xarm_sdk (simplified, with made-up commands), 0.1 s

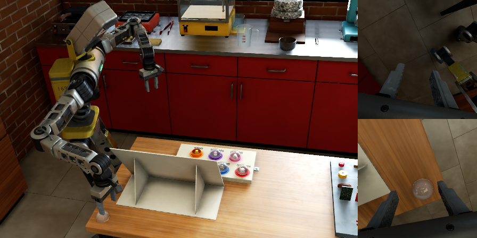R 185 -653 921, -3 2 -100, -46 -89 0, 68. L 330 172 973, 0 0 -100, -82 -57 0, 45. Base. Camera 514 -1775 2034, -2 84 -55, 100 -2 -7
right.set_servo_cartesian([185.1, -652.6, 920.5, 179.9, 2.2, -27.6])
right.set_gripper_position(527)
left.set_servo_cartesian([330.4, 172.2, 972.7, 180.0, 0.2, -55.3])
left.set_gripper_position(348)
base.move(0.0, 0.0, 0.0)

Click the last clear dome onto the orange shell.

right.set_servo_cartesian([154.5, -642.7, 904.5, 180.0, 0.4, -27.6])
left.set_servo_cartesian([330.4, 172.4, 972.9, 180.0, 0.2, -55.3])
